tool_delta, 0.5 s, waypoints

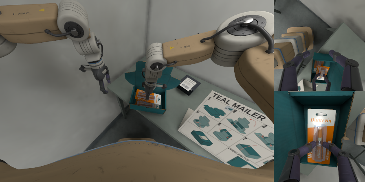R 69 500 313, 1 100 10, -19 10 -98, 16, tips 0 -17 146, 0 16 146. L -161 399 309, 3 100 0, 0 0 100, 53, tips 0 35 146, 0 -34 146. Base. Head 0 55. Camera 604, 0 82 57, 100 0 0

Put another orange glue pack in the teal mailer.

R496476575519506499485t500508497i500489496 L500500500500500500501t500500500i500500500 B500500500
